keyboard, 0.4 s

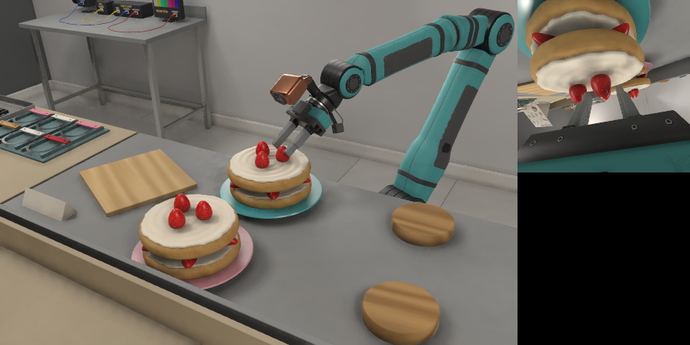R 33 557 1156, -68 59 -42, 53 0 -85, 44. Camera 699, -2 48 88, 100 5 0

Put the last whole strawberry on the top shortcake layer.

> d40 r59 w25
